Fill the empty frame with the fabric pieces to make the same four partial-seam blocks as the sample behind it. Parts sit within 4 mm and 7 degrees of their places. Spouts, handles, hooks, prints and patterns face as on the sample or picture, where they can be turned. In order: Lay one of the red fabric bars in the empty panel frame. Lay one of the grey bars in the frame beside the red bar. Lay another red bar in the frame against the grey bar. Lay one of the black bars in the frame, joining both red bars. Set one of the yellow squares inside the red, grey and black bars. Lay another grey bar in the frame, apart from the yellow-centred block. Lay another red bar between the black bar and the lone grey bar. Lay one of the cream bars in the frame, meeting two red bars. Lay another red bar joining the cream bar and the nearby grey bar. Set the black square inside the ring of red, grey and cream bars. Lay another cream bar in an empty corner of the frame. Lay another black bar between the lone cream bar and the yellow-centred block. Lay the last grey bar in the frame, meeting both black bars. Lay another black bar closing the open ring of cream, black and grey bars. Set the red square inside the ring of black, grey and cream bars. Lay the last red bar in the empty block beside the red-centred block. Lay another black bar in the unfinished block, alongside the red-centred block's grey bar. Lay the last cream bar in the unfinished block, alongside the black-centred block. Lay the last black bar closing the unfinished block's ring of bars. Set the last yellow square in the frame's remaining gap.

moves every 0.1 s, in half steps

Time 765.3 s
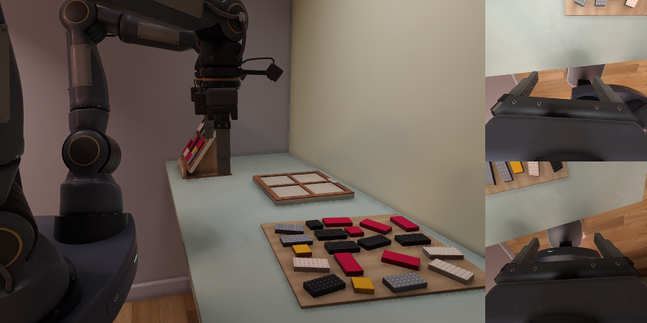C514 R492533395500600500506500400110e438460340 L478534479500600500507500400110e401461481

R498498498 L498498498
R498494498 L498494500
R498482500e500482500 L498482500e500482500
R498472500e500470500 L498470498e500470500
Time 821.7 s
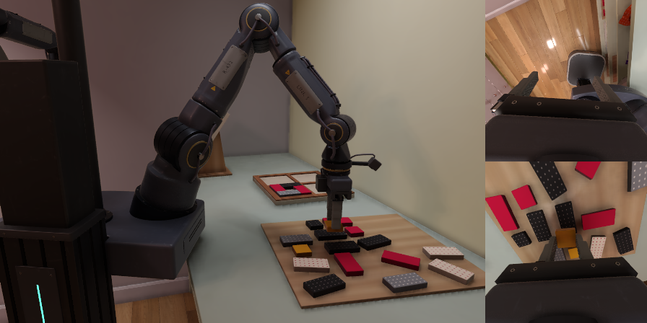C514 R556585446501600500498500400039e511468473 L353529539500600500599500487110e335456464

R484498607500492500500
R484498607500492500500
R486498605502492500500e470500545
R486500605502492500500e472506548
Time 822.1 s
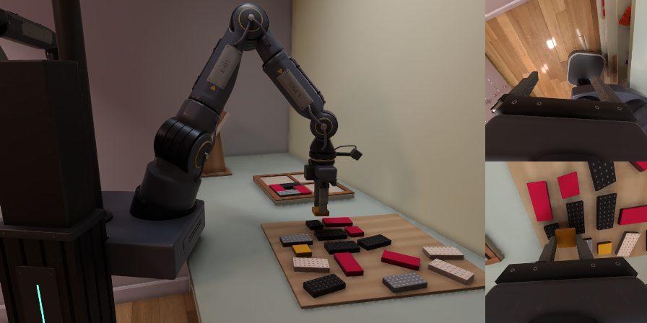C514 R552585472501600500505500400039e504466481 L353529539500600500599500487110e335456464

R486500607500492500500
R484498609500490500500
R484498605502490500500
R487500603502492500500
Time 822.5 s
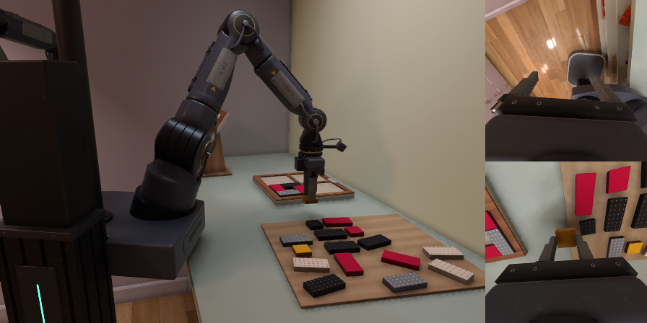C514 R549585496501600500512500401039e497468491 L353528539500600500599500487110e335456464

R486500607500492500500
R484498605500492500500
R484498605502490500500
R484500605502490500500e475528550
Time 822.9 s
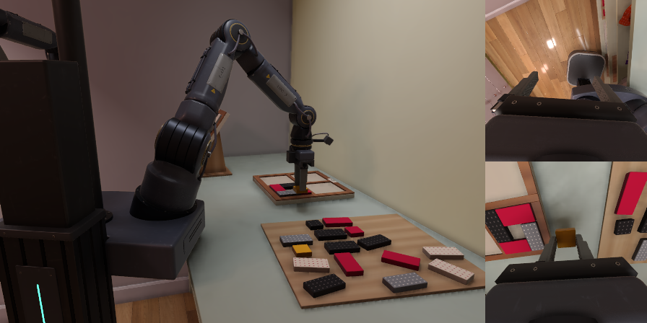C514 R546585519501600500518500402039e492472501 L353529539500600500599500487110e335456464

R487500603502492500500
R486502605500492500500
R487510599500494500500
R488520587502496500500
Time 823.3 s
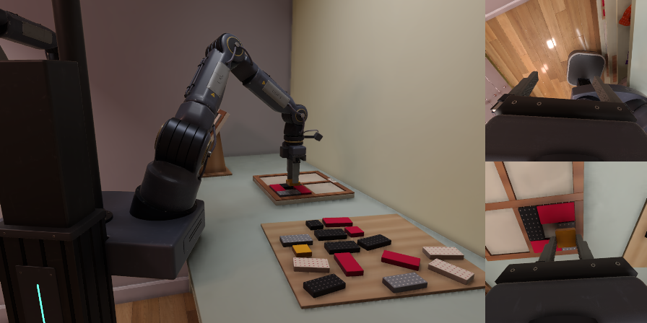C514 R544586539500600499523499403039e488480512 L353529539500600500599500487110e335456464

R490522565
R495520534
R499514510
hold
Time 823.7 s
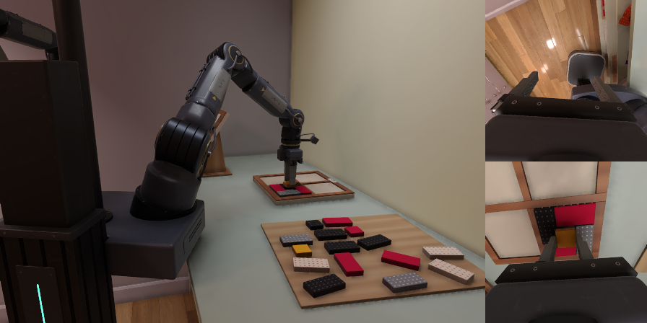C514 R543591548500600500524500403039e488485517 L353529539500600500599500487110e335456464

R500502500
R500500498
hold
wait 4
R500498496
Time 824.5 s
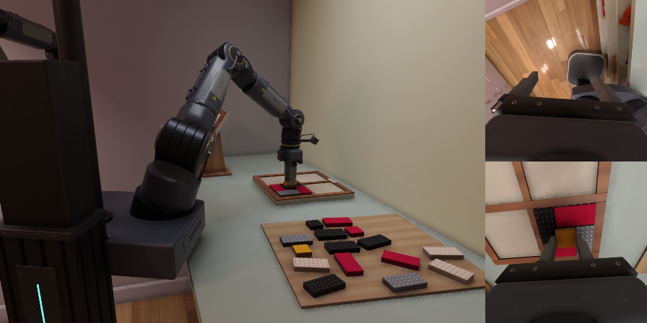C514 R543591548500600500524500403039e488486517 L353529539500600500599500487110e335456464

hold
hold
hold
R498500500
R498506500500498500500
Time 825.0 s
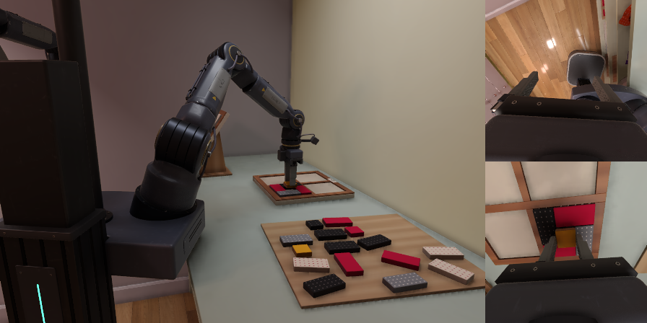C514 R543591548500600500524500403039e488485517 L353529539500600500599500487110e335456464

R498508500
R498510498
R500508498
R500510498
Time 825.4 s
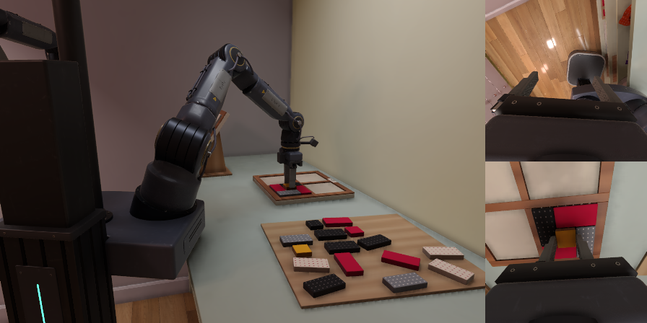C514 R543593548500600500524500403039e488487517 L353529539500600500599500487110e335456464

R500510498
R498510498
R498506498
hold
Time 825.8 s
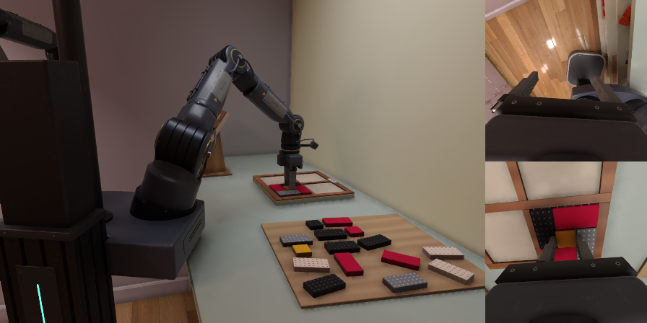C514 R543595548500600500524500403039e489488518 L353529539500600500599500487110e335456464

hold
hold
R500498500500500500510
R500498500500500500505
hold
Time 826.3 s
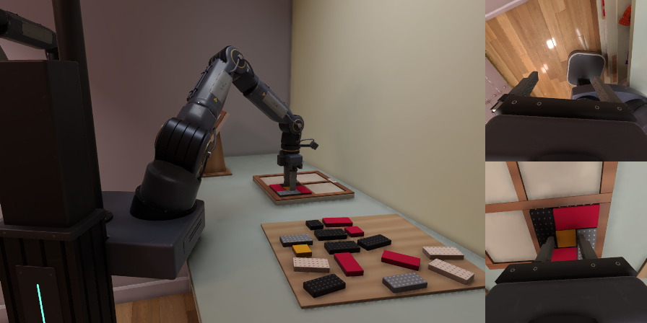C514 R543596548500600500524500403049e489488518 L353529539500600500599500487110e335456464

hold
hold
hold
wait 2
R498484496
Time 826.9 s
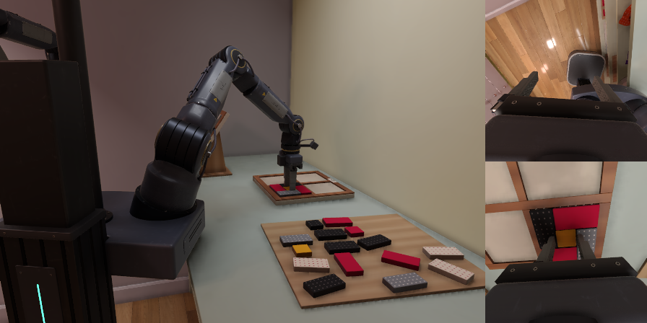C514 R543595548500600500524500403044e489488518 L353529539500600500599500487110e335456464

R501470488500500500505
R510464461e496472480
R518468431
R522476410
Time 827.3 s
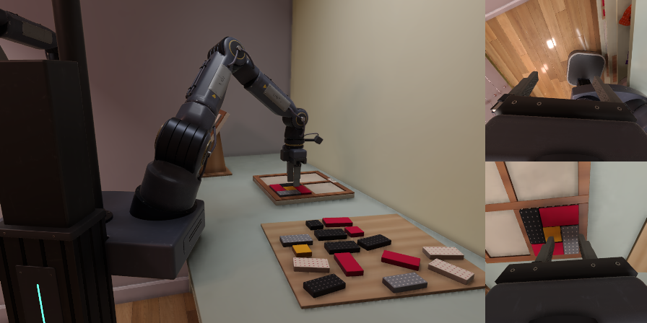C514 R545588538500600500524500403049e489482514 L353529539500600500599500487110e335456464

R525486398
R528494392
R528498394
R528500394
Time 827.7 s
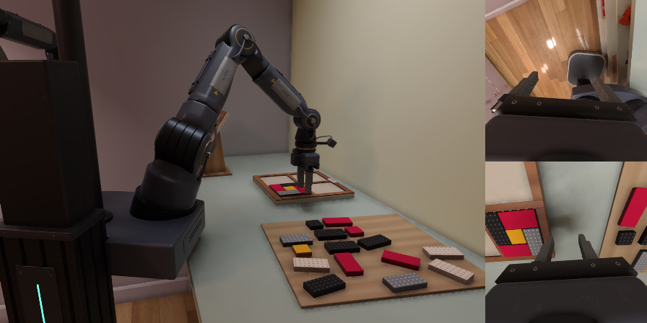C514 R551588516500600500524500403049e495475503 L353529539500600500599500487110e335456464

R527498398500502500500e530486463
R528498394
R526498394
R526500396
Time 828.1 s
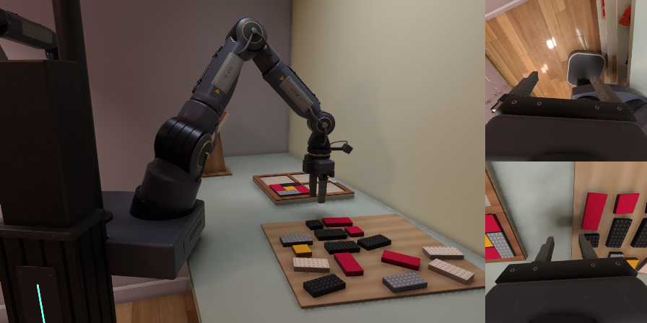C514 R556587496500600501524500403049e502472494 L353529539500600500599500487110e335456464

R528498396
R528498396
R526498394
R526500396
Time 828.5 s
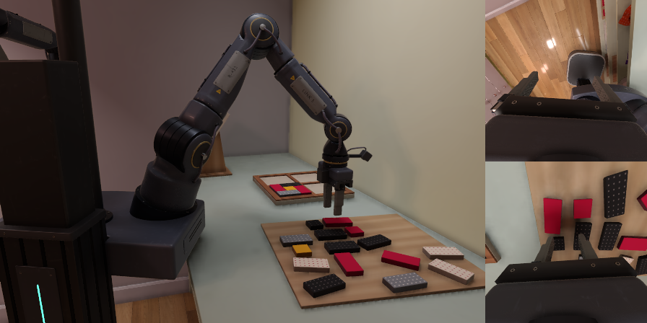C514 R563588471500600500524500403049e510471484 L353529539500600500599500487110e335456464

R526498396e533512469
R526498396
R526498396
R528498396498502500500
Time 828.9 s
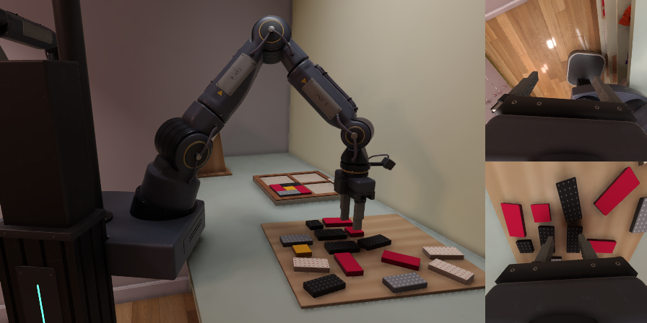C514 R569587449500600500523500403049e518474476 L353528539500600500599500487110e335456464

R527500398
R526500396
R526498396
R526500396
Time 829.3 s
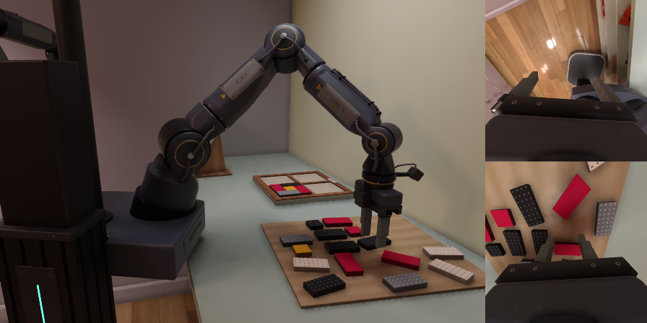C514 R575587427500600500523500403049e526480467 L353528539500600500599500487110e335456464

R526504396
R523514406
R519520421
R511522451e526536476
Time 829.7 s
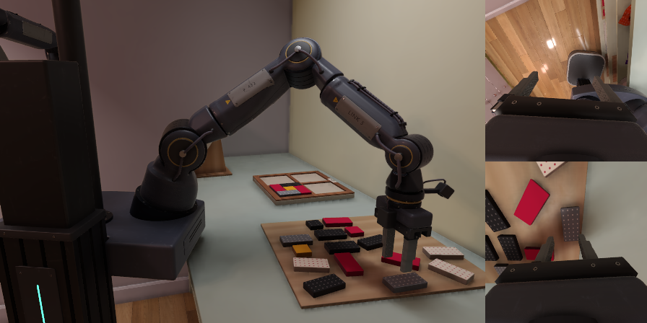C514 R580591408500600500523500403049e534489457 L353528539500600500599500487110e335456464

R504518474
R501510494
hold
hold
hold
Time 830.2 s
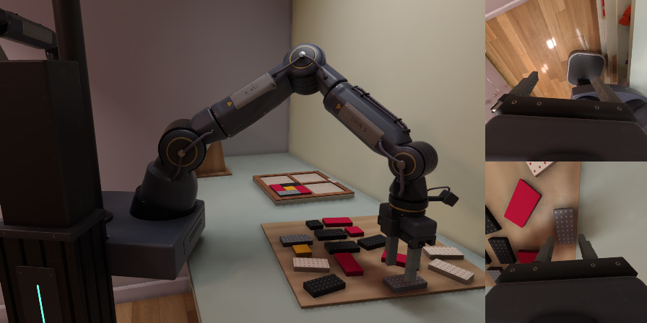C514 R580593407500600500523500403049e537492456 L353528539500600500599500487110e335456464

hold
hold
hold
R498498502
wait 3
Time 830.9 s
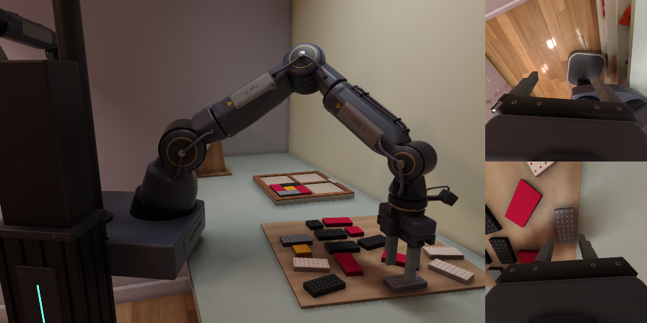C514 R580593407500600500523500403049e537492456 L353528539500600500599500487110e335456464

R500510500
R500522500
R500526500
R500520498
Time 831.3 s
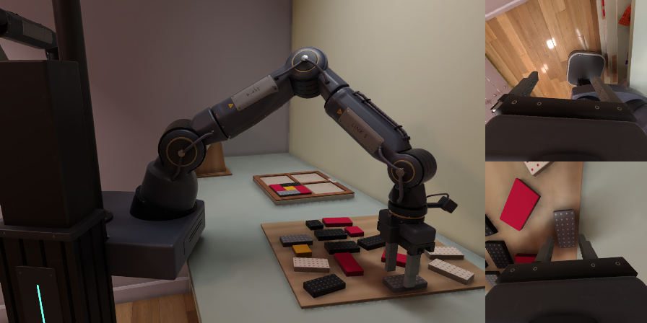C514 R580598407500600500523500403049e538494456 L353528539500600500599500487110e335456464

R498514500
R498508500500500498485
hold
R498500498500500500500
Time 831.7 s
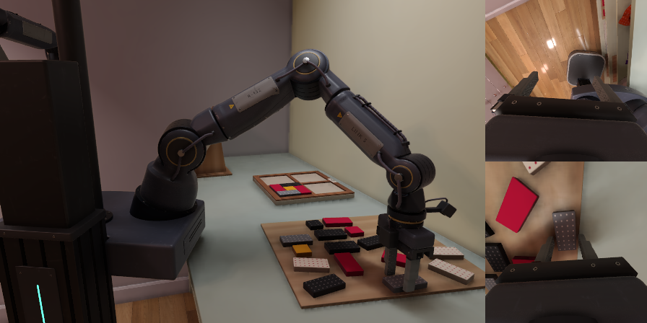C514 R580599407501600500523500403049e539495456 L353528539500600500599500487110e335456464

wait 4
R498500500500500500493
hold
R498498500500500500504
hold
R500492500
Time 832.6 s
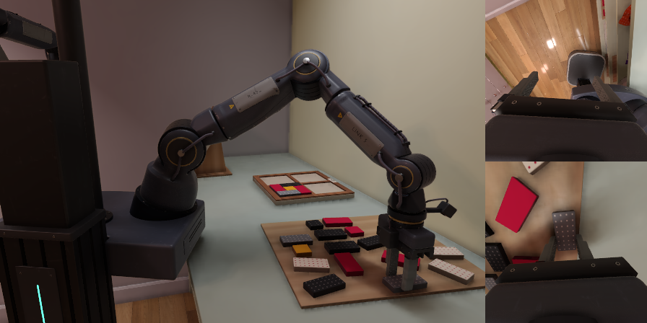C514 R580599407500600500523500403039e539495455 L353528539500600500599500487110e335456464

R500478500
R497458512500498500500
R491438531500496500500
R485438559500490500500
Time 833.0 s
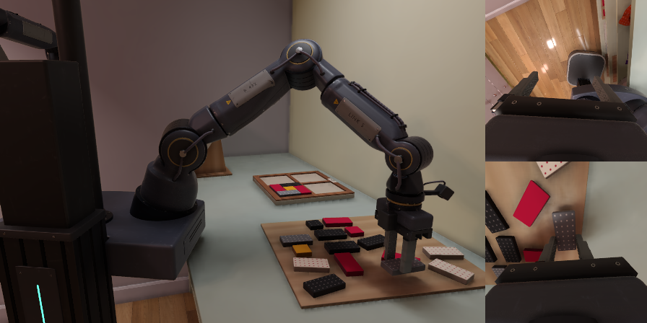C514 R579590411500600499525499403039e535489458 L353528539500600500599500487110e335456464

R480456585500482500500
R479476602502476500500e456454546
R476490606500474500500
R476496608500470502500
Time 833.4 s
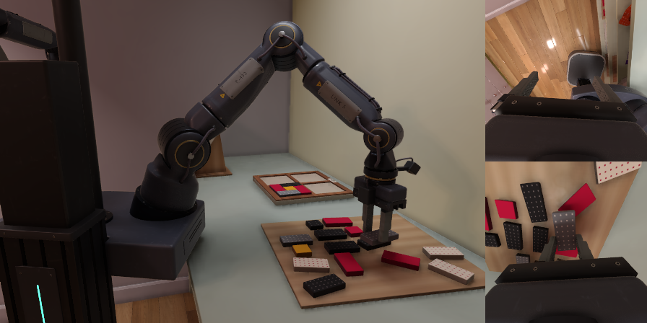C514 R575585433501600499542499409039e525479467 L353528539500600500599500487110e335456464

R476498606500470502500
R476498610502470500500
R476498608502470500500
R478498604500470500500
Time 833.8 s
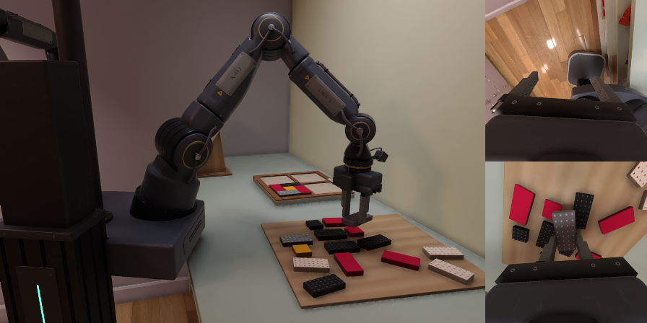C514 R570585457500600500562500421039e517473473 L353528539500600500599500487110e335456464

R478500606500470500500
R476498608500470500500
R476498606502470500500e475494536
R476498606502470500500e478498538
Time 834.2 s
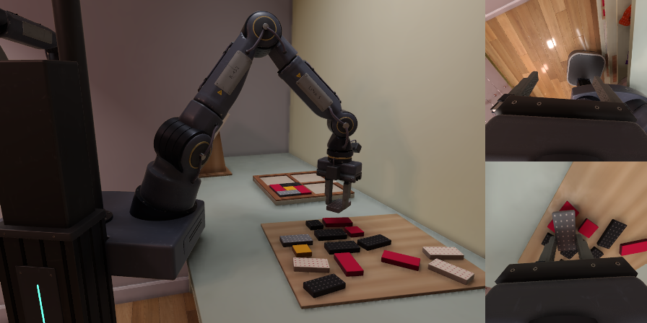C514 R566585477500600500576500435039e511471480 L353528539500600500599500487110e335456464

R478500608500470500500
R478500608500470500500
R476500606500470500500
R476498606502470500500
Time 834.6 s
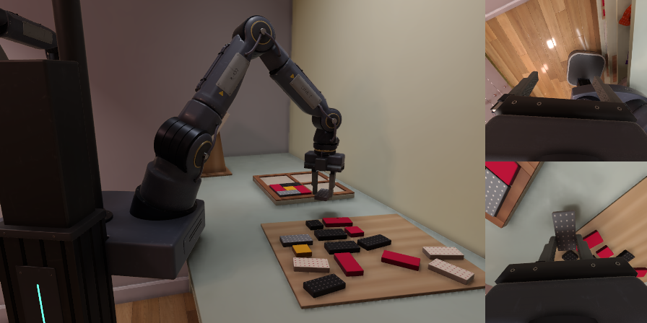C514 R561585503500600500590500456039e507471488 L353529539500600500599500487110e335456464

R476498608502470500500
R478498604500470500500
R476498604500470500500
R476498608502470500500
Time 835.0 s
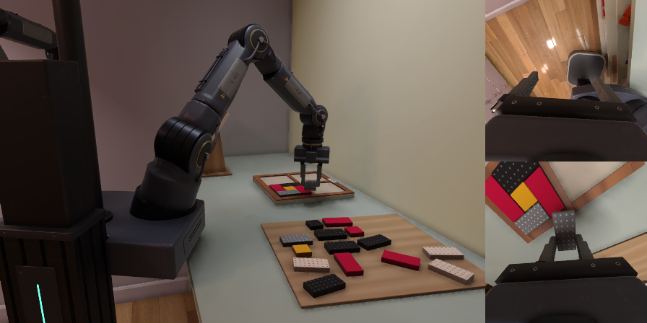C514 R556585527500600499597500477039e504475496 L353529539500600500599500487110e335456464

R476498606502470500500e484530549
R476498606502470500500e483534551
R476498608500470498500e488538549
R478498606500470498500e494542548
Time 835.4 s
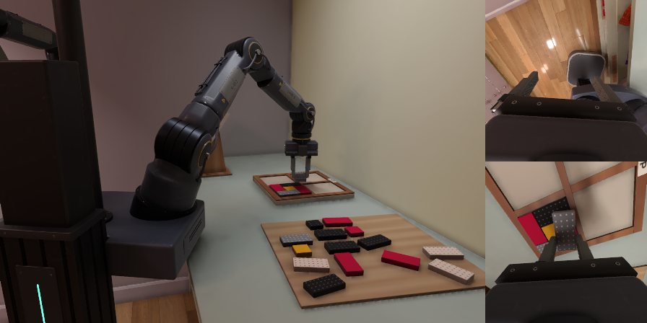C514 R551585550500600499600500499039e501482507 L353529539500600500599500487110e335456464

R478500604502470500500
R476502608502472500500
R478504604500474500500
R479508599500480500500
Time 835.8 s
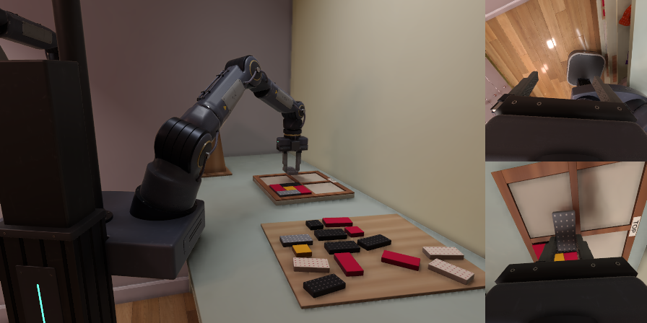C514 R547586570500600499598500518039e501494517 L353529539500600500599500487110e335456464

R482518589502488500500
R488522561502494500500
R493520532
R497514510
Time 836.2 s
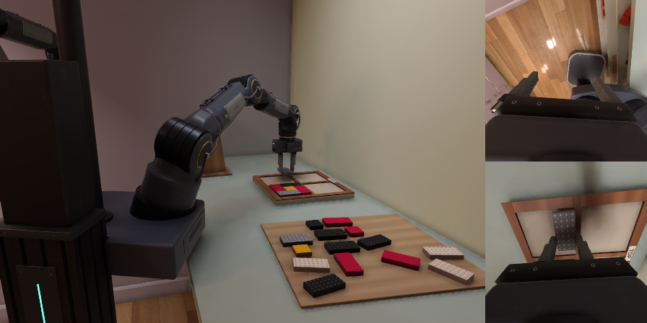C514 R544591585500600500597500524039e501507524 L353529539500600500599500487110e335456464

R500506500
hold
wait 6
R498500496
R498504496
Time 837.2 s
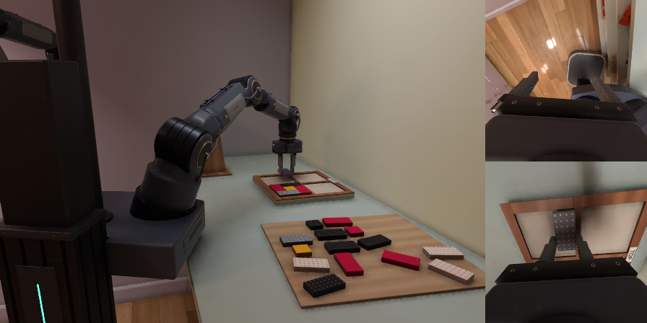C514 R544592585500600500597500524039e501508524 L353529539500600500599500487110e335456464

R498508498
R498510498
R498508498
R498508498
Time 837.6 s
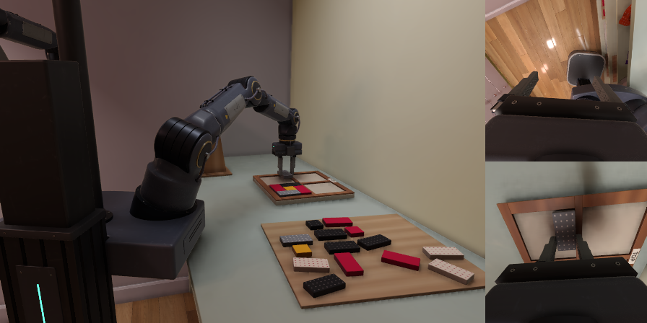C514 R544593584500600500597500524039e501509524 L353529539500600500599500487110e335456464

R500508498
R500508498
R500506498
R498508498
